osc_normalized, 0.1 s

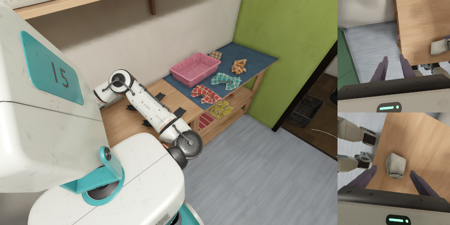R 399 79 82, 0 0 -100, 97 23 0, 114. L 418 338 172, 8 0 -100, 0 -100 0, 40. Base. Camera -134 -81 773, 56 -35 -75, -60 -79 -9

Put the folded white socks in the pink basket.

[0.000, 0.000, -0.054, 0.000, 0.000, 0.000, -0.78, -0.003, 0.000, 0.001, 0.000, 0.000, 0.000, 0.38, 0.000, 0.000, 0.000]
